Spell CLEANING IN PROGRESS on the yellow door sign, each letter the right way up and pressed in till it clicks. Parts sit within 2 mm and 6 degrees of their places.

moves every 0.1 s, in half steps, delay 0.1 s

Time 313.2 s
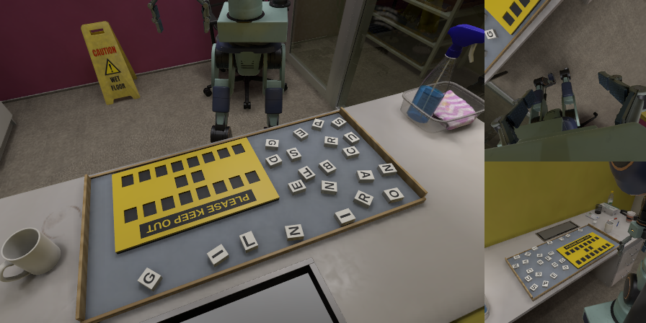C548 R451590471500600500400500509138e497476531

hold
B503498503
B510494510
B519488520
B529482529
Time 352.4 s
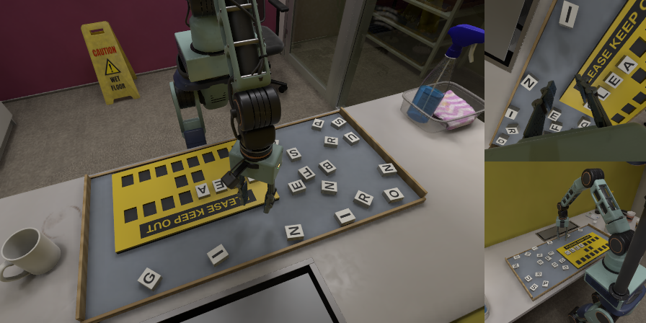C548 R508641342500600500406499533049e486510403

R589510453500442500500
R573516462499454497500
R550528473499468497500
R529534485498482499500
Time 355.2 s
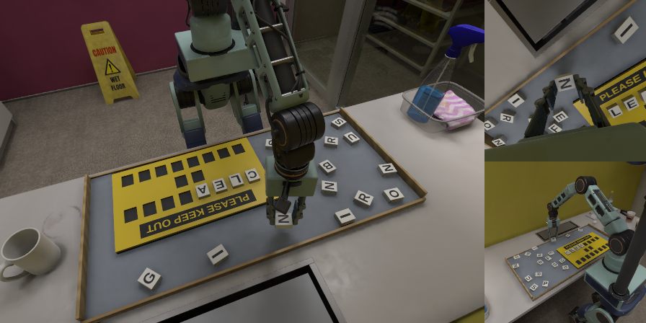C548 R516643336500600499401501511041e490517399

R399494539502554501500
R394496541502556501500
R394498541502556501500
R394500541502556501500
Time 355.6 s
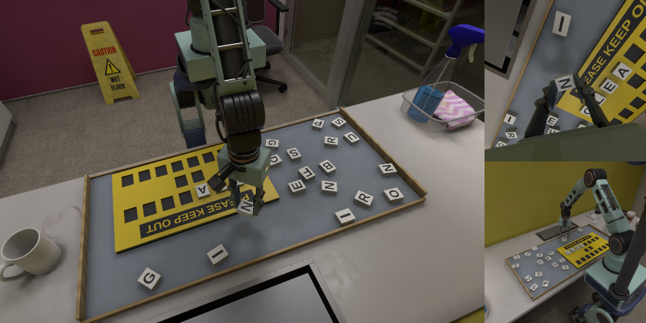C548 R496642343500600500411501546041e482511403

R392500540501556503500
R392500540499556502500
R395502539500556500500
R404504536502550501500
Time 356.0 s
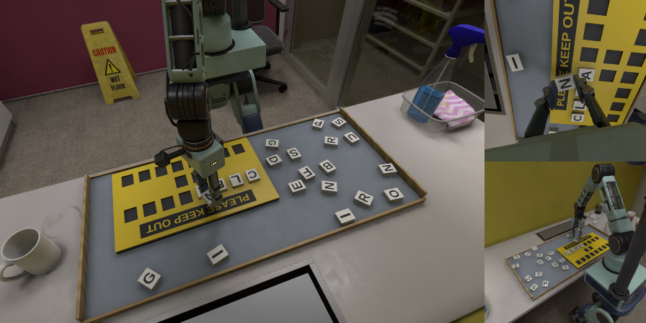C548 R470642353500600499443501583041e472504408

R419508531502542501500
R446516521500530500500
R466524513499518502500
R483526505501508503500
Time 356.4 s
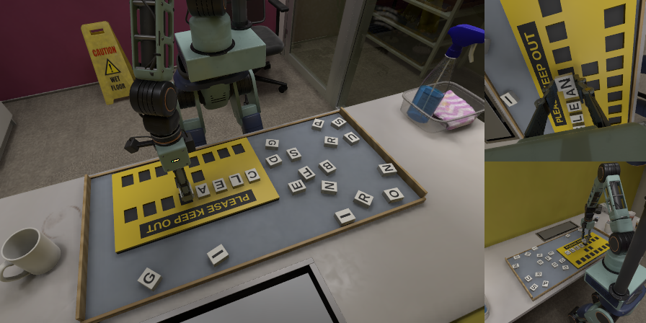C548 R456645358500600500465500594041e467504408

R496522501
R500512500
hold
hold
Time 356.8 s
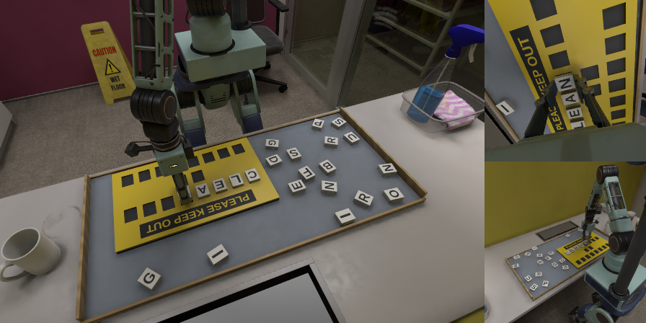C548 R456649358500600500466500594041e467506406

hold
R500506500
R500510500
R500514500
R500518500
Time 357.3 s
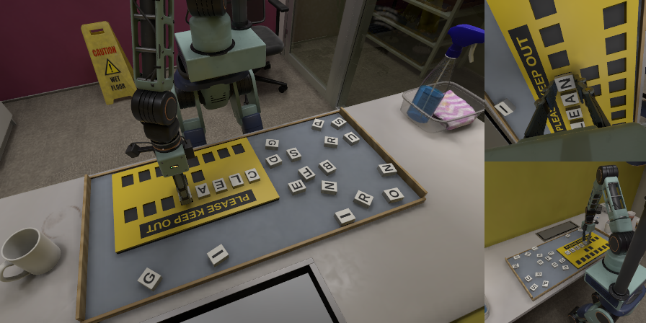C548 R456650358500600500466500594041e467507405

R500526500
R502532501
R502536501
hold
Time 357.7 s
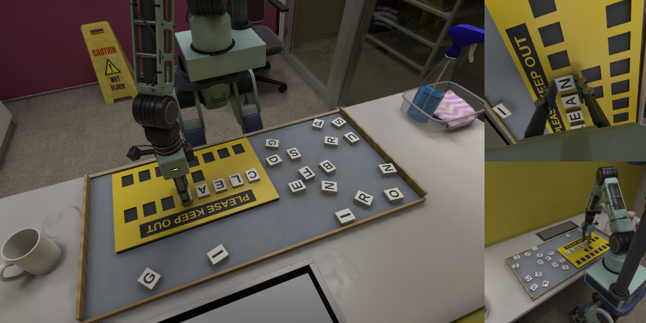C548 R456652358500600500466500594041e466509403

R501520503
R501502503
R502498501
hold
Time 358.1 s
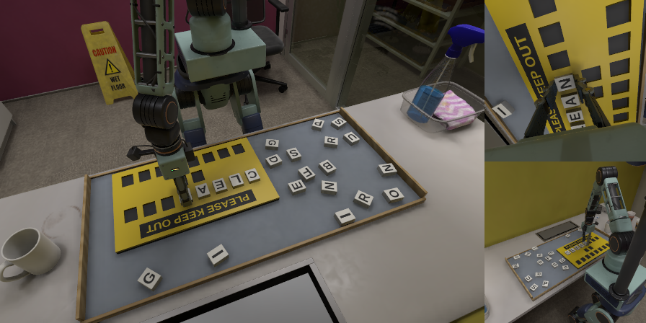C548 R456652358500600500466500594041e467508404

hold
R502498501500500500510
R502498501500500500508
R500498500
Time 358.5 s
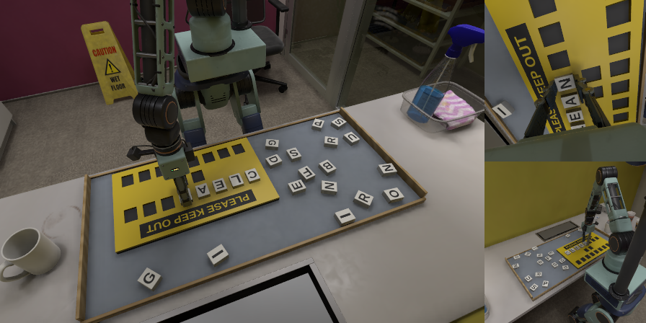C548 R456652358500600500466500594043e467508404

hold
R498490499
R500476500
R504466495500504500500
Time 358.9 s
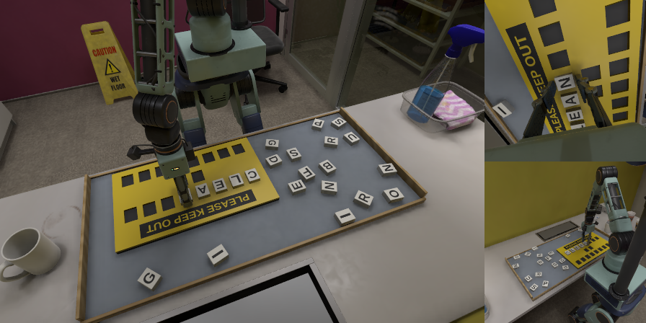C548 R456651358500600500466500594049e467507405

R510462484500514500500
R518468468500528500500
R529478453500544500500
R536488441500554500500
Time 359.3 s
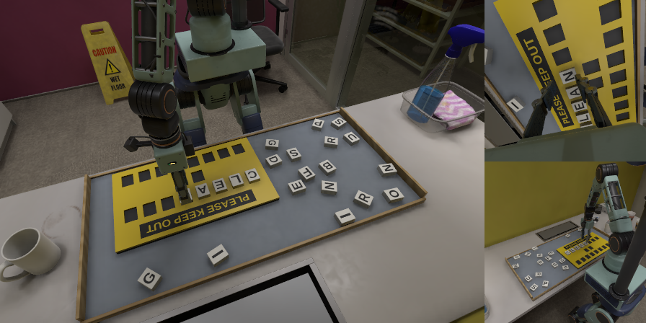C548 R458643355500600500476500597049e470504407

R541494432500560500500
R542498428500566500500e542538470
R543500426500568500500e540542472
R543502426500568500500
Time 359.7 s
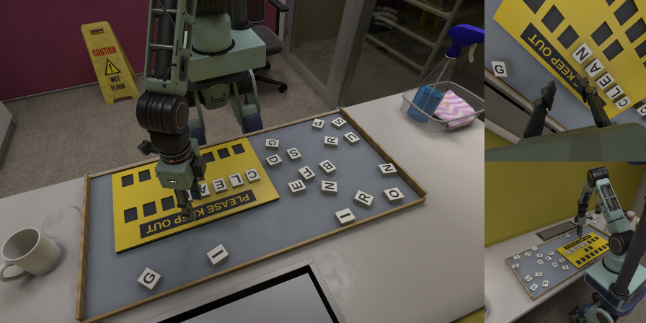C548 R468641338500600501528499596049e482514400

R544504429498566499500
R543506432497562501500
R538510439497556501500
R529518453498544499500
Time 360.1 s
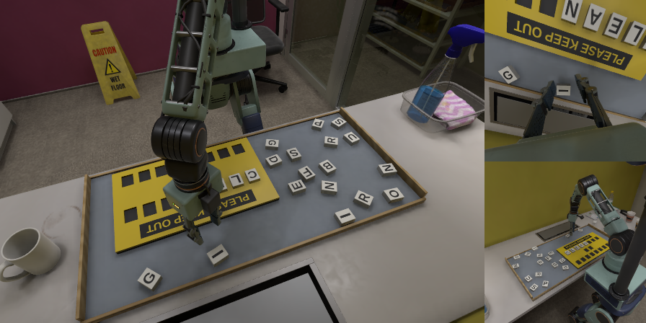C548 R478642323500600501569500572049e491526394

R517530470498528499500
R508532484498516499500
R503526492
R501514498
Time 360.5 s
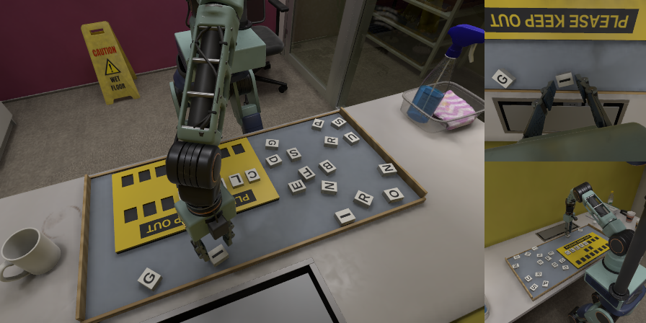C548 R482648317500600500582500557049e492533391

hold
hold
hold
R500514500
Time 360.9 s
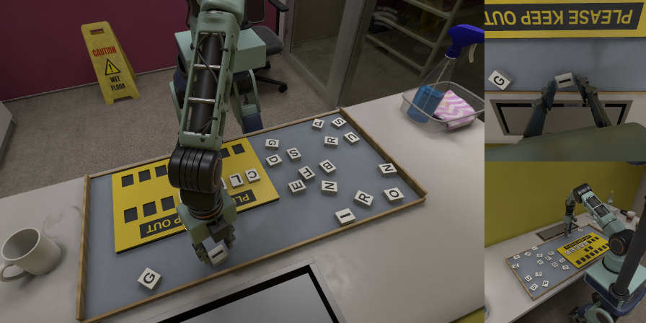C548 R482649317500600500582500557049e492534391

R500526500
R500524500
R501512498
R500506500
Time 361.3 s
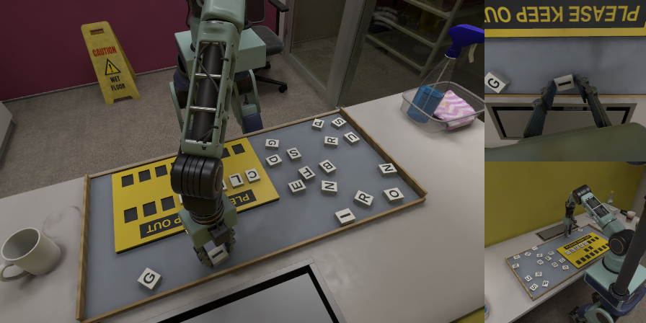C548 R482653317500600500582500557049e492536390

hold
hold
R500500500500500500481
hold
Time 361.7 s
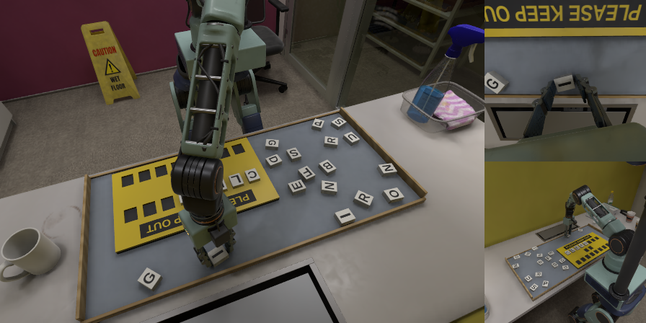C548 R482654317500600500582500557049e492537390

hold
hold
hold
hold
